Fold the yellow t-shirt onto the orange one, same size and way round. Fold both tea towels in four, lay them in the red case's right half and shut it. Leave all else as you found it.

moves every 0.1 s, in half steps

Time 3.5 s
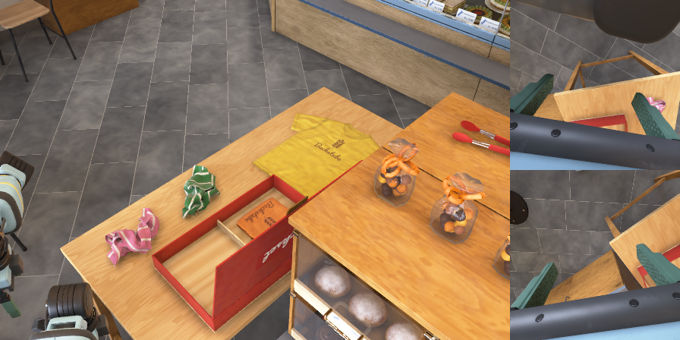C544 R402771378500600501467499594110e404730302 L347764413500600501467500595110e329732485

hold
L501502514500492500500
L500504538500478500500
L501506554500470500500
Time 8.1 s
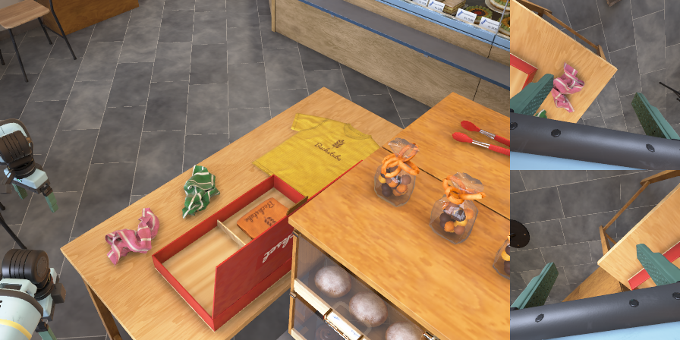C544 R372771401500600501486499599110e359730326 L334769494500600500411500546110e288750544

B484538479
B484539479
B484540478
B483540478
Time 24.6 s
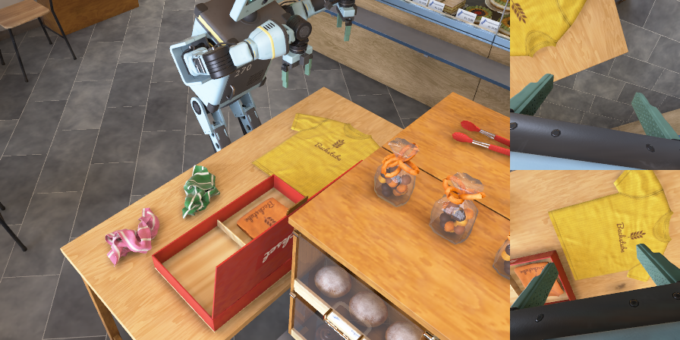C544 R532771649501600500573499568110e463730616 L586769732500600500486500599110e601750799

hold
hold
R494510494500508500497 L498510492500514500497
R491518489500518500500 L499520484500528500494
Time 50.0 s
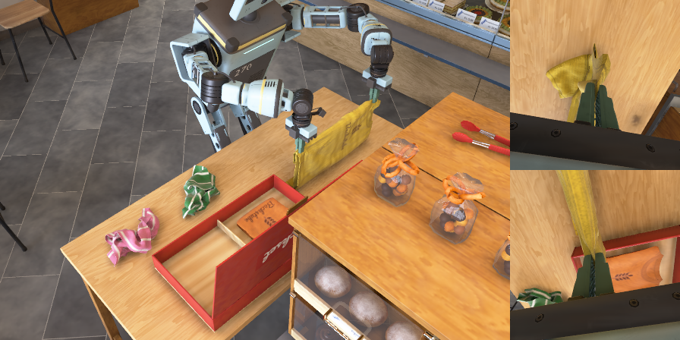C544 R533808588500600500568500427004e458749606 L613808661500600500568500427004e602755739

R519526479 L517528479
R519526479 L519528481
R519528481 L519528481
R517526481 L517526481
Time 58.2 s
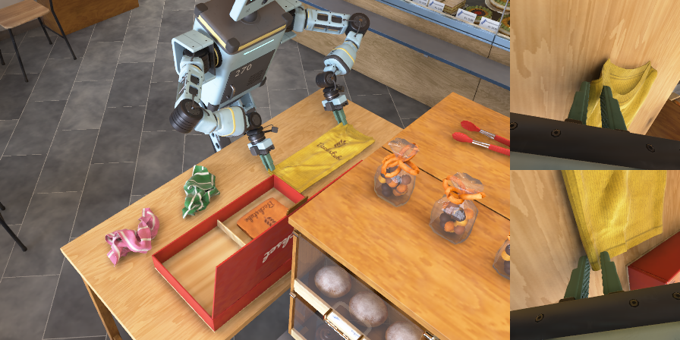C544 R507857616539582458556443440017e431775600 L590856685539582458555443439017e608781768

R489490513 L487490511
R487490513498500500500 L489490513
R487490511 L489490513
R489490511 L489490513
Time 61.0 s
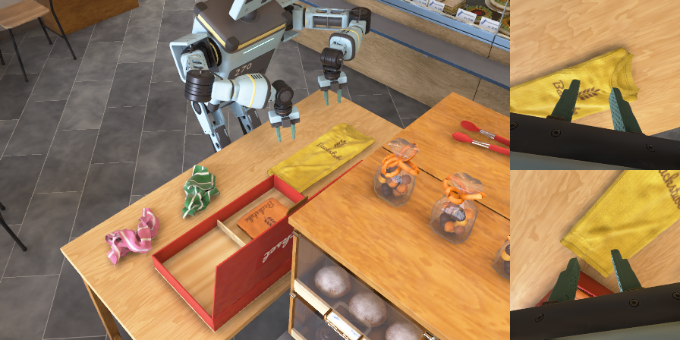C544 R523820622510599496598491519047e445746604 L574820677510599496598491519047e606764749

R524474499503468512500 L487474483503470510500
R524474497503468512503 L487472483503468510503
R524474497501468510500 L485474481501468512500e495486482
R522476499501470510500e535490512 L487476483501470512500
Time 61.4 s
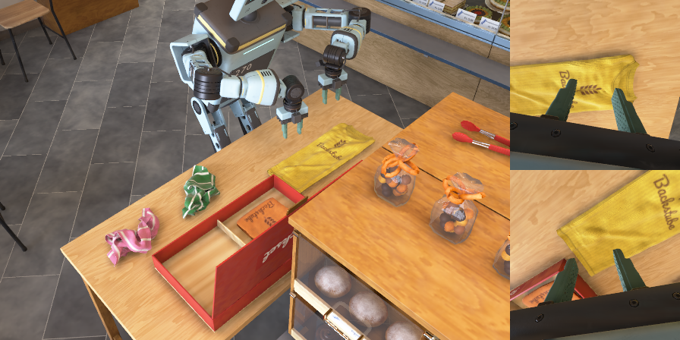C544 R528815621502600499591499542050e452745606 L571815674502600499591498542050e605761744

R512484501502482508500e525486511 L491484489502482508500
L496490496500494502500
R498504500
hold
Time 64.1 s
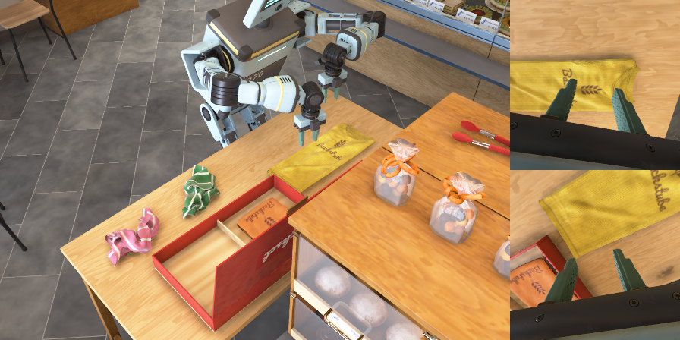C544 R542814607500600500589501546050e468743594 L570813673500600500589500546050e618761734

L485500517 B512500500
L485500517 B511500500
L487502515 B509500500
L491500510 B506500500
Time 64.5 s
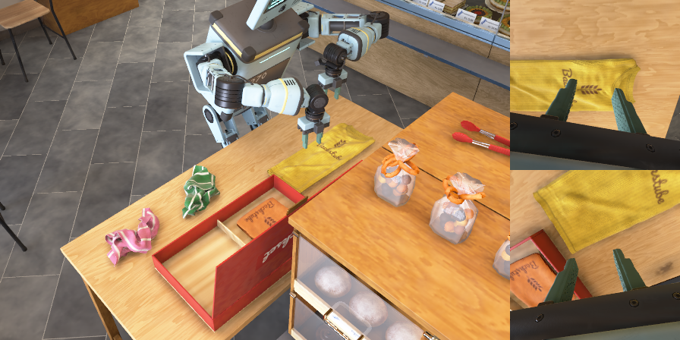C544 R546814604499600500589501546050e471743591 L570813673500600500589500546050e622760732

L494498508 B504500500
hold
L498500502
hold
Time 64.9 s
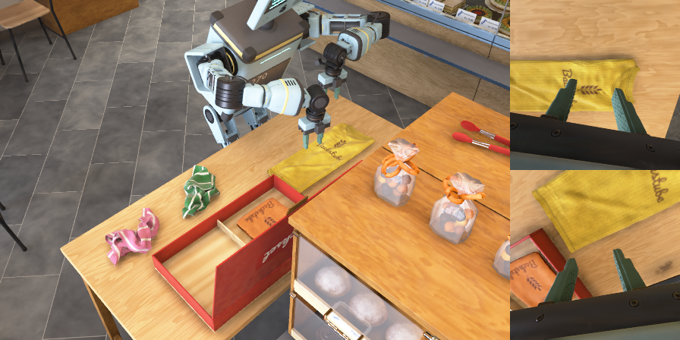C544 R546814604499600500589501546050e472743590 L570813673500600500589500546050e622760731

hold
hold
R517516513502496502500 L491516485496496498500
R533532526506492504503 L482532471490492493503
R540540530508490504500 L480540465488490491500
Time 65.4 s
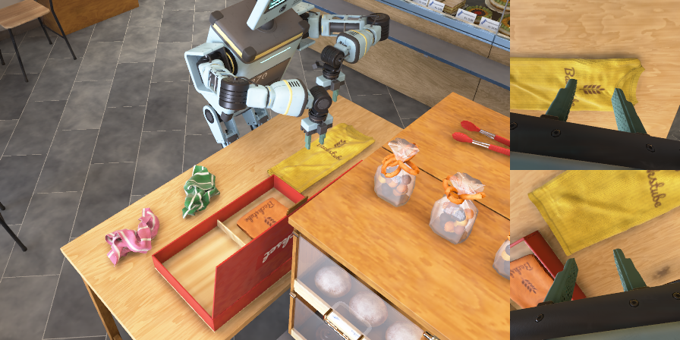C544 R549817607498600502587501549053e477745591 L568817670503600497587499549053e622761728

R541538528506490504500 L480538463488490491500
R540538530506490504500 L480538465488490491500
R540538530506490502500 L478538465488490493500
R538538530506490502500 L478538465488490493500
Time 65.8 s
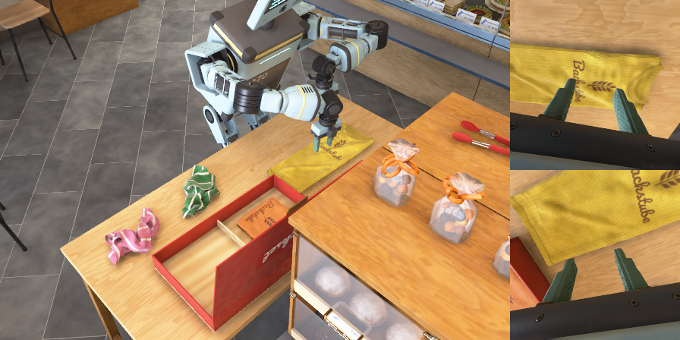C544 R558825613494600506583501555053e488752594 L564825663509599489583498555053e618765718

R538538530506490504503 L480538465488490493503
R540536530506490504500e551526527 L480536465488490491500e480514459
R538536530506490504500e549526529 L480536467488490491500
R535538528508490502500 L482538469488490491500
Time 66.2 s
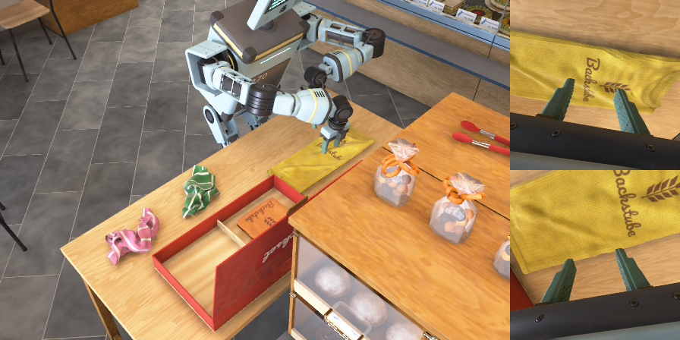C544 R566833620490599510579501562056e499758600 L559833655517597482579498562056e614769709

R531540524506490502500 L484540471488490493500
R525540517504494502500 L485540477
R517540515 L489540483498498498500
R511540511 L491540489
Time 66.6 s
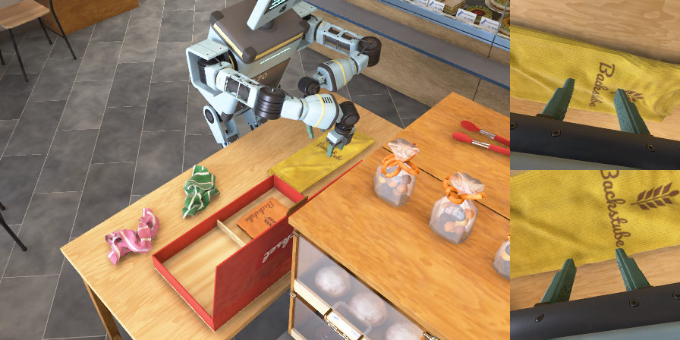C544 R571841624488598513576501565056e505766604 L557841650521595478576499565056e609775703

R508542506 L490542491
R506540504 L492540494e490520491
R504538504 L494538496e492518494
R504532504 L494532496e494516496
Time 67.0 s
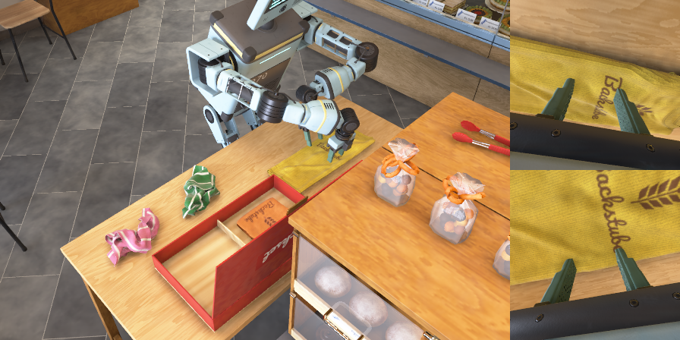C544 R573851625488598513576501565056e508771606 L555851648521595478576498565056e607780701

R502528502 L496528498
R502524502 L500524500
R500522500 L500520500
R500512500 L500512500
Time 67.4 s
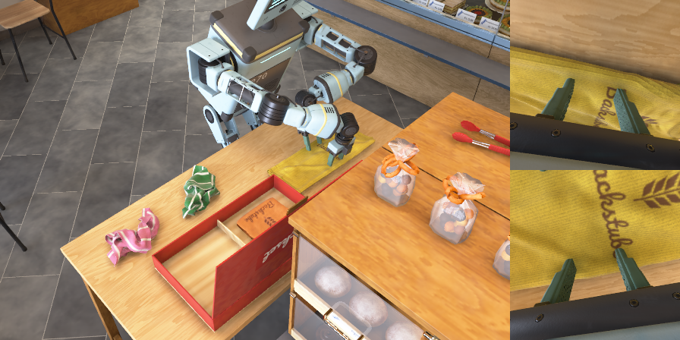C544 R573856626488598513576500565056e509775608 L554856648521595477576498565056e606783700

hold
hold
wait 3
R500498500 L500498500
hold
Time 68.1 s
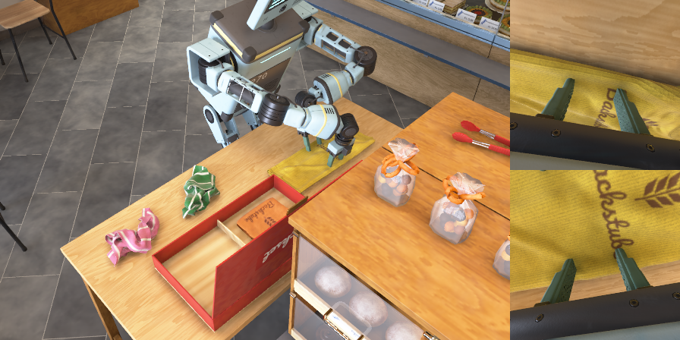C544 R573857626488598513576500565056e509775608 L554857648521595477576499565056e606784700

hold
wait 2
R498504502 L500502498
R498506502 L500506498
R498508502 L500508498
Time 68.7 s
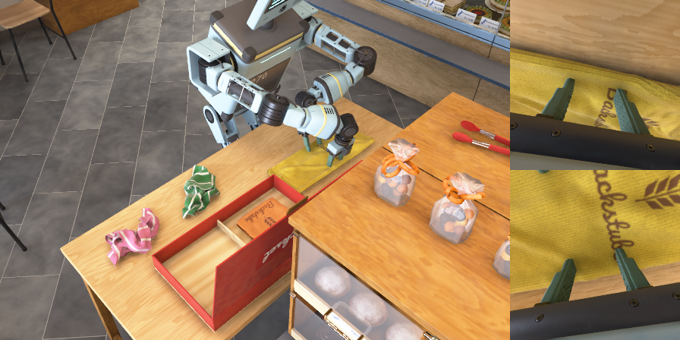C544 R573857626488598513576500565056e509775608 L554857648521595477576499565056e606784700

R500508500 L502506498
R500508500 L502506498
R500508500 L502506498
R500510502 L502506498
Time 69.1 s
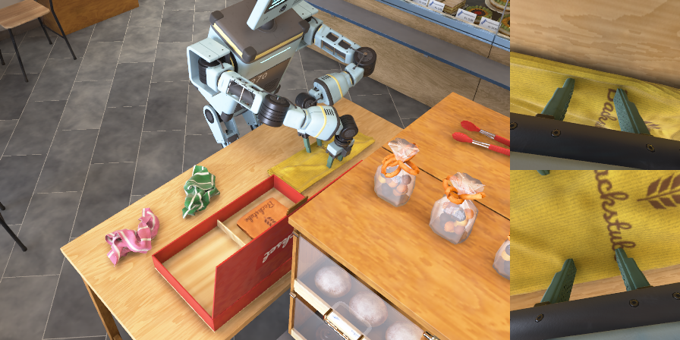C544 R573859626488598513576500565056e509776608 L555859647521595478576499565056e606785700

R498510502 L502506498
R498510502 L502506498
R498508502500500500493 L502506498500500500493
R498508502
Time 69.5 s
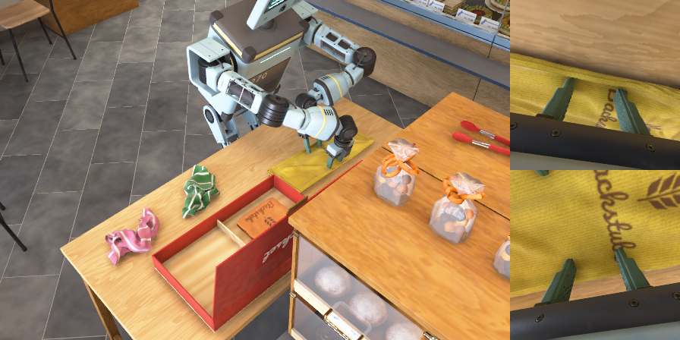C544 R573859626489599513576500565056e509776608 L555859647521595477576499565053e606785700

R498508502500498502493
R498508500 L502506500
R498508500500500502492 L502506500500500500492
hold
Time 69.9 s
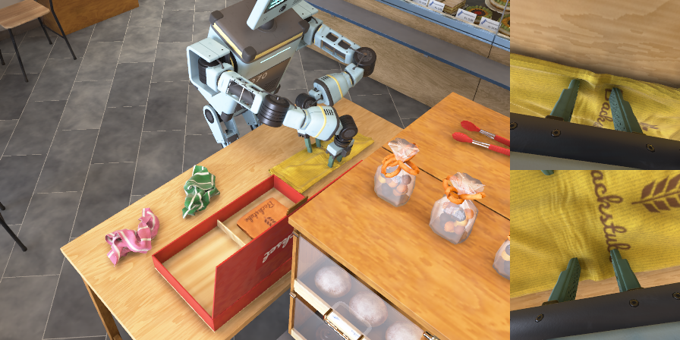C544 R573859627489599513576500565042e509776608 L555859647521595477576499565042e606785700

hold
L502508500
R498508500500500502493 L502508500500500500493
L502506500
R496508500500500502492 L502506500502500500492
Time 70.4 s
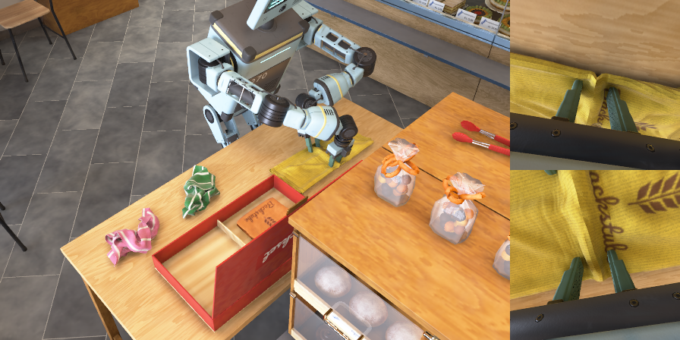C544 R573859627489599513576500565035e509776608 L555859647521595477576499565035e606785701

hold
L502508500
hold
R498508498500500502493 L502506500500500500493
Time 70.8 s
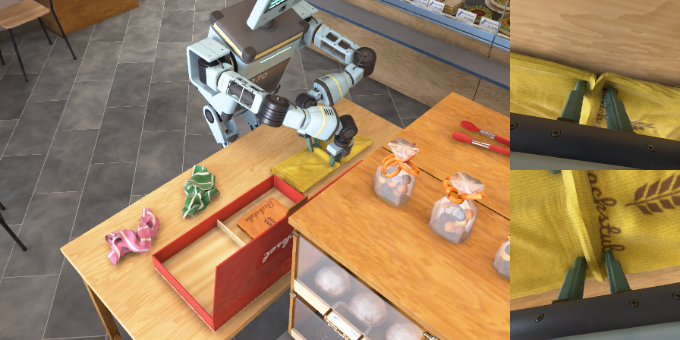C544 R573859627489599513576500565022e509776608 L555859647521595477576499565022e606785700

hold
R498508500500500502492 L502508500500500500492
hold
R496508498500500500493 L502506500502498500494
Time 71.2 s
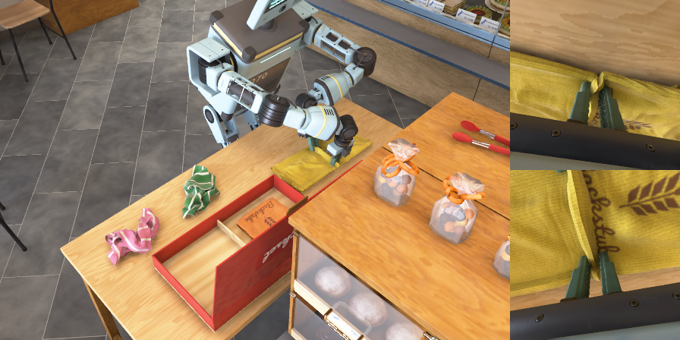C544 R573859627488599513576501565015e509776608 L555859647521595477576499565014e606785701

hold
L500508500500500500495
L500508500500500500495
hold
hold
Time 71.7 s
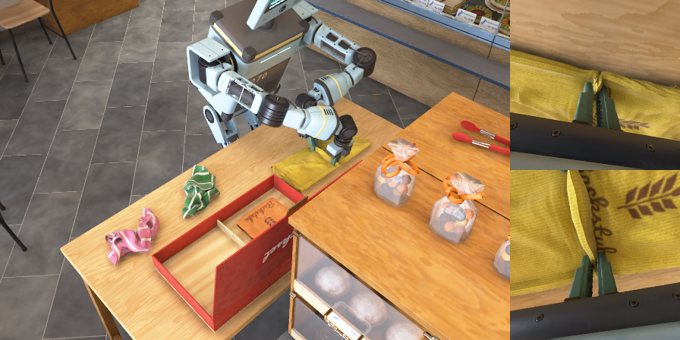C544 R573859627489599513576500565009e509776608 L555859647521595477575499566007e606785700

hold
R498510500
hold
R498508498
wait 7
R498510500
hold
hold
R498508498
hold
hold
hold
hold
hold
hold
R498510500
hold
hold
R498508498
hold
hold
hold
hold
R498510500
hold
hold
R498508498
hold
hold
hold
R498510500
hold
hold
R498508498
hold
hold
R498510500
hold
hold
R498508498
hold
hold
R498510500
hold
hold
R498506498 L502504502
R498502498 L502502502
R498500498500498502500 L502500502
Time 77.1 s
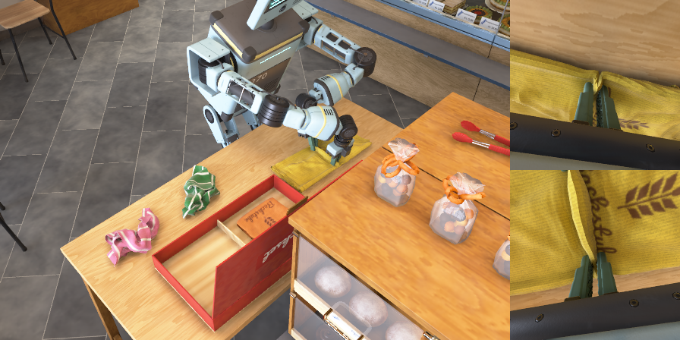C544 R573859627489599513576500565009e509776608 L555859647521595477576499566007e606785701

R498496498 L502496502502500500500
R498494500500500502500 L502494500
R500492500 L500494500
R500486500 L500488500
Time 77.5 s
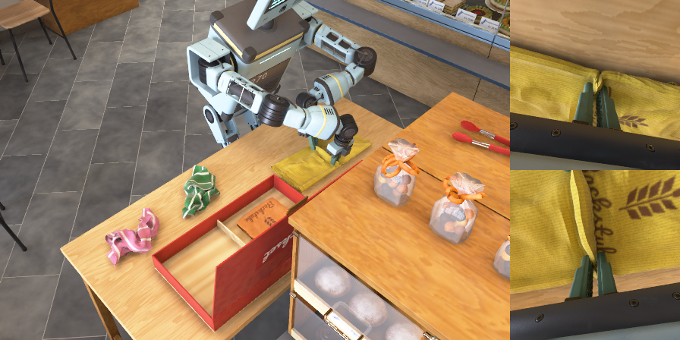C544 R573858626488598513576501565008e509776608 L555858647521595478576499565007e606785701

R500478500 L500478500
R500474500 L500474500
R500474500 L500474500
R500474500 L500474500
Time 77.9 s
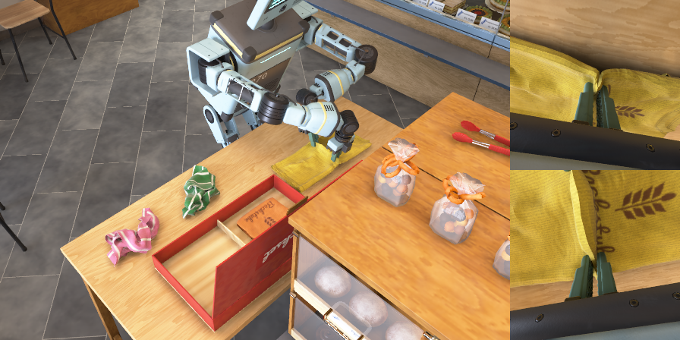C544 R573853626487598512575501566008e508772607 L555853647521595478576499565007e607782701

R500472500 L500472500
R500466500 L500464500
R500456500 L500456500e506470500
R500450500 L500452498e504466498
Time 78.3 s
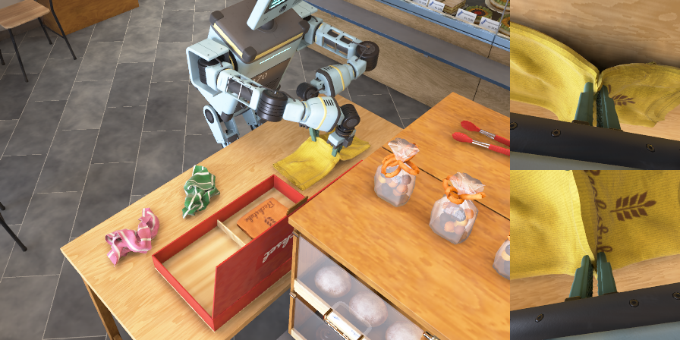C544 R573845626488598512576501565008e507768606 L555845647521595478576499565007e608777701

R500450500 L500450498e504468500
R502450500 L500450500e504470502
R500450500 L500450500e504470502
R500450500 L500452500e504470502
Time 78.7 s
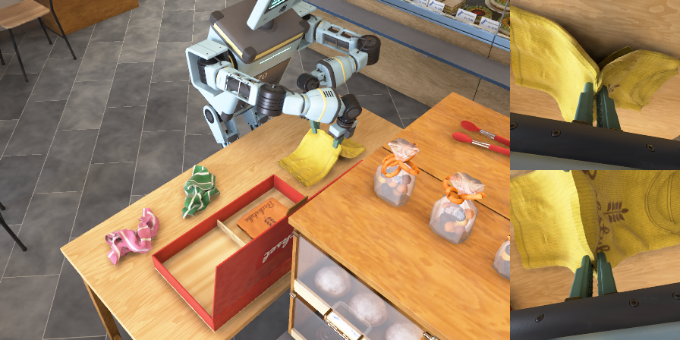C544 R573835626488598512575501566008e506762605 L555835647521595478576499566007e608771701

R500450500 L502452500
R502450500 L502448498
R502450500 L500448498
R500450500 L500450500
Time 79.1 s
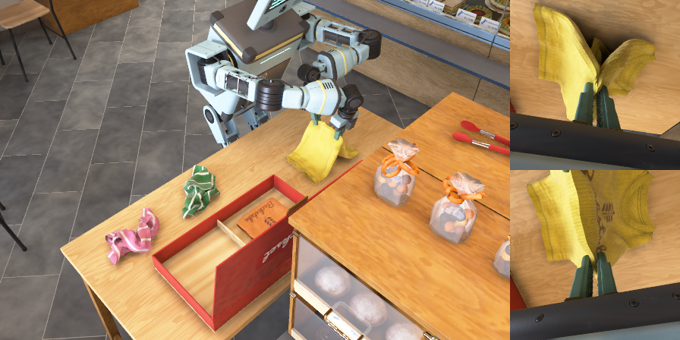C544 R573824626488598512575501566008e505756605 L555824647521595478576499565007e609764702

R500450500 L500452500
R502450502502500500500 L500452500
R502450500e496472506 L502450498
R500450500e500468508 L502450498
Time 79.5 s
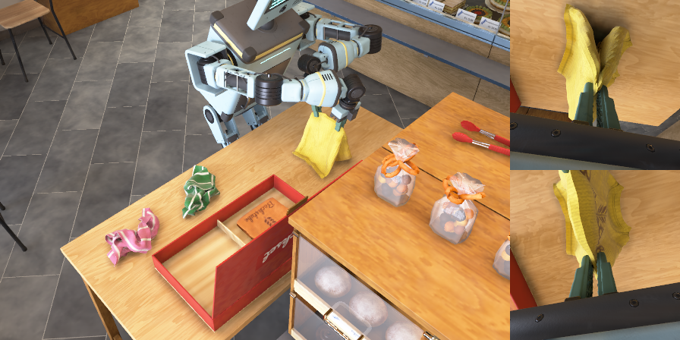C544 R573812626488598513575501566008e504751606 L555812647521595478576499566007e609759702

R500448500 L502450498
R500452502 L500452500e500470506
R502448500 L500448498e496462506
R500450500 L500450500
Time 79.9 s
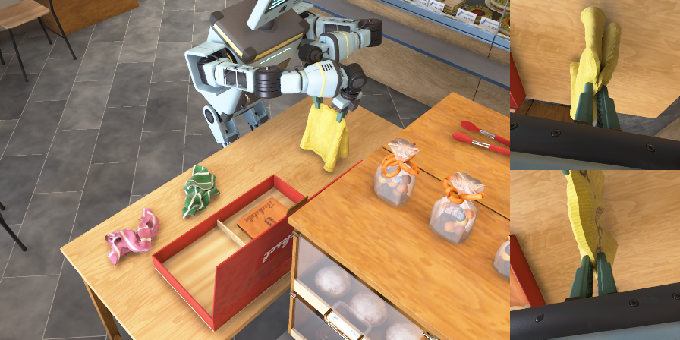C544 R573801626488598513575501566008e504745607 L555801647521595478575499566007e608752703

R500452500500502500500 L500452500500502500500
R498458498500508500500 L504458500500508500500
R494468496500514500500 L508468502500514500500
R492474494500518500500 L508474506500518500500
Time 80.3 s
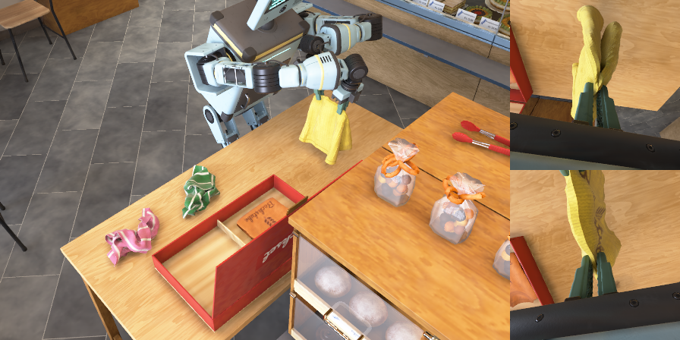C544 R573792626488598514579501561008e503741608 L556792647519595477579499561007e608748705

R492474494500518500500 L508474504500520500500
R492472496500518500500 L508474504500518500500
R492474496500520500500 L508476504500518500500
R492482496500522500500 L510482505498522500500
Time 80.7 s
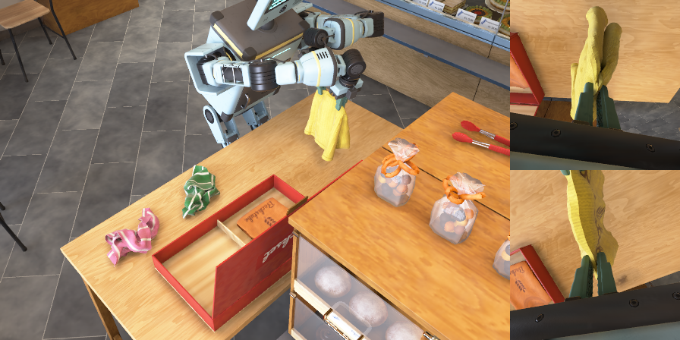C544 R571786625490598515587501549008e500738607 L557786648516595475587499549007e610747709

R490488495500524500500 L512488505498526500500
R488492495500526502500 L512492503500526500500
R488492495500528502500 L512492503500526500500
R488492495500528500500 L512492503500526500500
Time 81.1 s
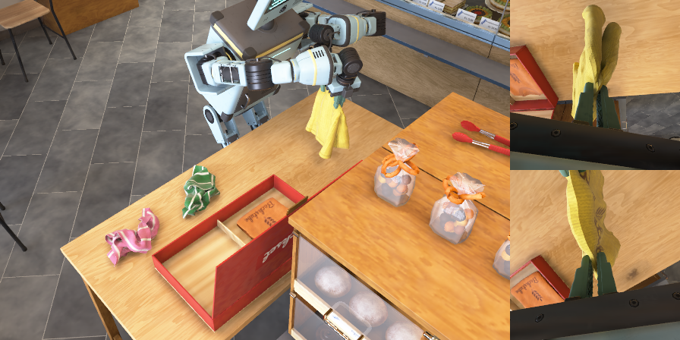C544 R569784624492598516594502534008e496736605 L560784649511595472594499534007e613749713

R488490495500526500500e476484493 L512492505500526500500
R488490495500526500500 L512492505500526500500
R488492497500526500500 L512492505500528500500
R486496499500528500500 L512494501500528500500
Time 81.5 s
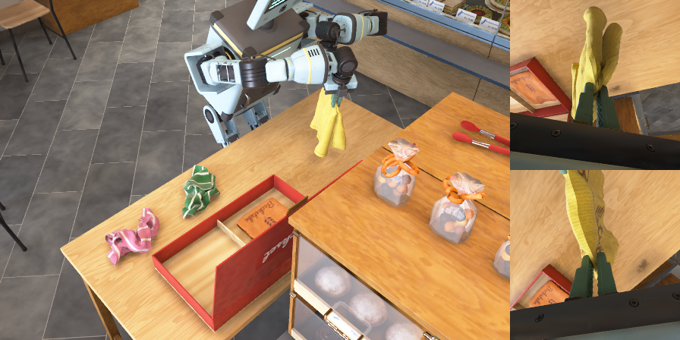C544 R566782623496598518599501512008e492733603 L563782650504595470599499512007e616751717

R484496501498530500500 L514496499500530500500
R486496501498532500500 L514496497500532500500
R486496501500532500500 L514498499498532500500
R486496501500532500500 L516498499498532500500
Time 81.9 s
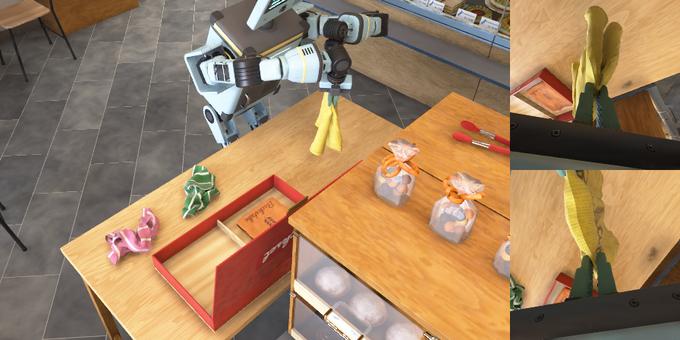C544 R563781623500599517600501492008e487731602 L565781650498595470600500492007e618754720

R486498503500530500500 L514496499500530500500
R486496503500530500500e476482499 L514496499500530500500e505504510
R484496501500530500500e474482499 L514498497500532500500
R486498503500530500500e478486499 L514498497500530500500
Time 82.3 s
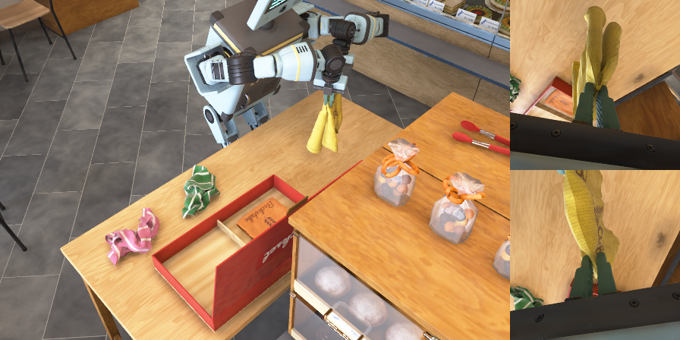C544 R560780624504599517594501467008e481728601 L569781649490595471594500466007e619756723

R488500505500530500500e482488499 L512500495500528500500
R490500505500528500500e482486501 L512500493500528498500
R490498505500526500500 L510500493498528498500
R488500507500528500500 L510500495500528500500
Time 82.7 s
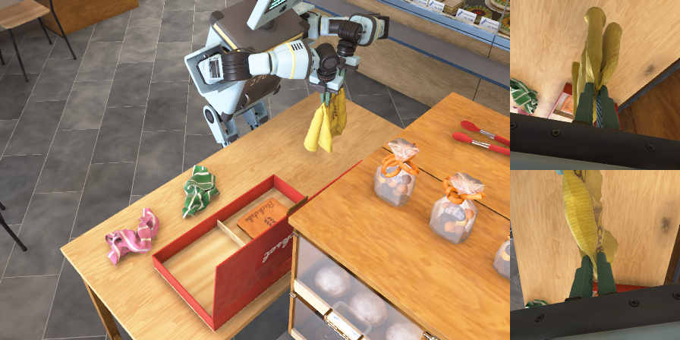C544 R557780625508599515585501447008e477725601 L571781648484595474585499447007e620758723

R490500507500526500500 L512500495500526500500
R492498506500522500500 L508500494500522500500
R494500504500516500500 L506502494500516500500
R494500504500514500500 L504500494500514500500
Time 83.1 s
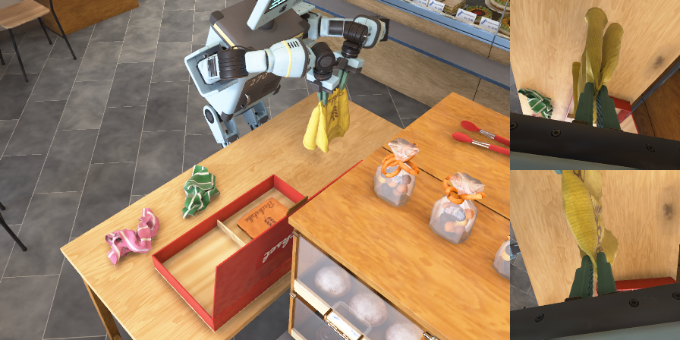C544 R555780626510599514575501434008e475723601 L573781647480595477575500434007e620760722

R496500504500514500500 L504498494500514500500
R496500506500514500500 L504498496500514500500
R496500504500512500500 L504500496498512500500
R496500502500508500500 L504500498498508500500
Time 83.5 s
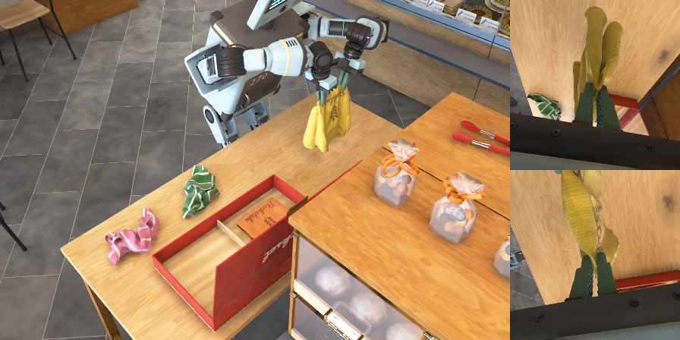C544 R554780627512599512568501427008e473721602 L574781646478595479568500426007e619760721

hold
L500500500
hold
hold
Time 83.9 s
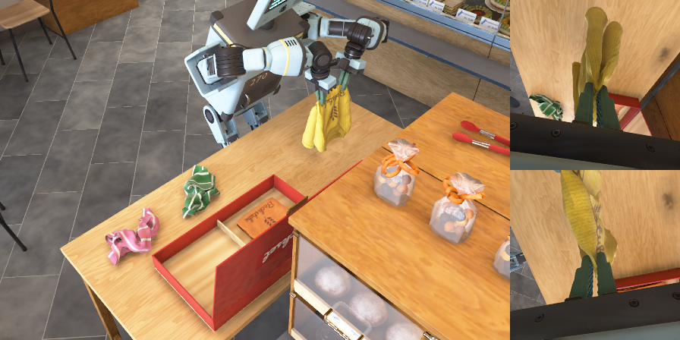C544 R554781627512599512567501426008e473721602 L575781646477595479567499426007e619761721

hold
hold
hold
hold
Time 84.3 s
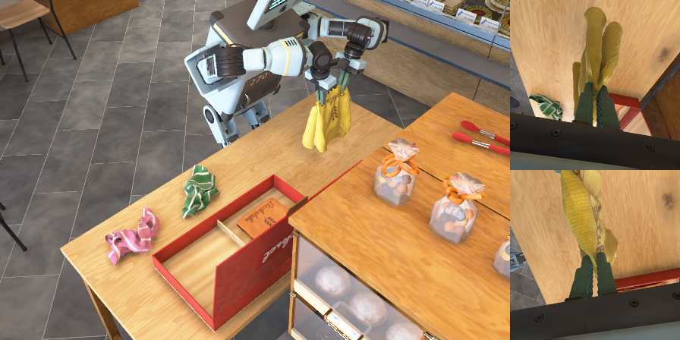C544 R554780627512599512567501426008e473721602 L575781646477595479567499426007e619761721

hold
B500498500
B500495500
B500492500
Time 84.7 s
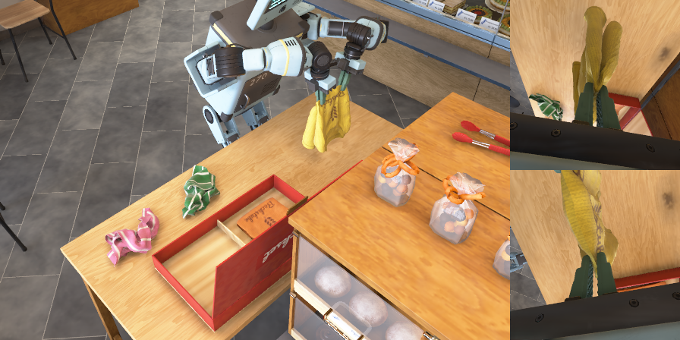C544 R553781626512599512567501426008e472721601 L574781645477595479567499426007e619761720

L498500498 B500489500
B500485500
R500498500 B500482500
B500480500
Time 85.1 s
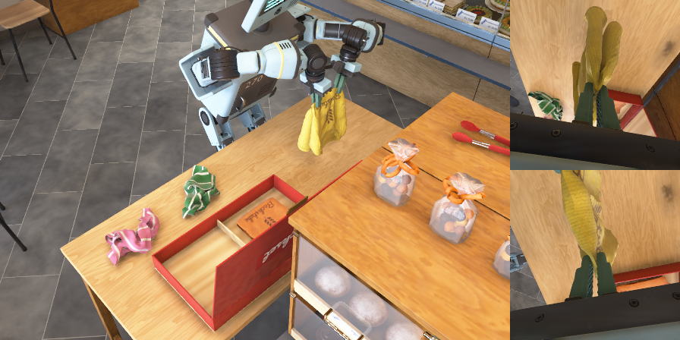C544 R548780622512599512567501426008e468721597 L569781640477595479567499426007e614761716

B500477499
B500475499
B500472500
B501470500
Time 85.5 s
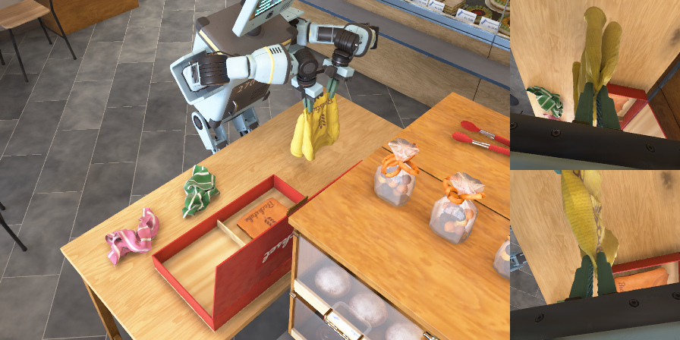C544 R540780614512599512567501426008e460721590 L560781633477595479567499425007e606761709

B501468500
B500466499
B500464499
B500463500
